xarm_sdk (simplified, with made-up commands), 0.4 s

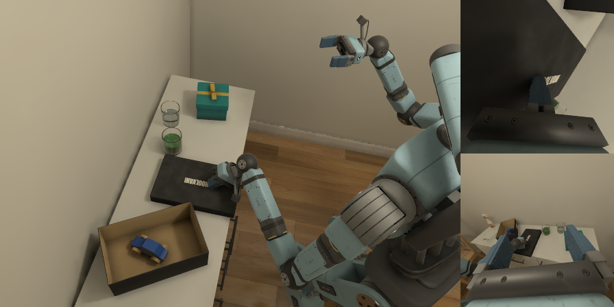R 553 -65 1276, 41 91 -7, 91 -41 -2, 94. L 535 393 849, 35 60 -72, 36 63 69, 0. Camera -43 842 2021, 45 -40 -80, -57 -82 9
right.set_servo_cartesian([552.5, -64.8, 1276.4, -161.1, -85.8, 46.6])
right.set_gripper_position(850)
left.set_servo_cartesian([534.9, 393.0, 849.5, 136.5, 0.0, 149.8])
left.set_gripper_position(0)

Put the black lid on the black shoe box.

right.set_servo_cartesian([552.9, -64.4, 1276.4, -161.1, -85.8, 46.6])
left.set_servo_cartesian([522.0, 380.5, 847.3, 136.8, -0.2, 149.9])
